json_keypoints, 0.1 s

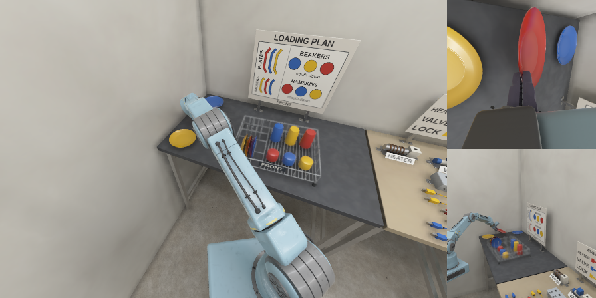R 826 247 101, 64 2 -77, 74 -29 61, 2. Base. Camera 19 176 679, 67 -8 -73, -11 -99 0
{"arm": {"points": [748.7, 244.7, 192.9, 817.2, 250.5, 93.9, 833.8, 244.1, 107.6]}, "base": [0.0, 0.0, 0.000]}

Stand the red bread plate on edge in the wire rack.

{"arm": {"points": [748.4, 236.1, 205.5, 821.2, 248.9, 110.4, 835.0, 240.2, 121.9]}, "base": [-0.1, -0.1, 0.000]}
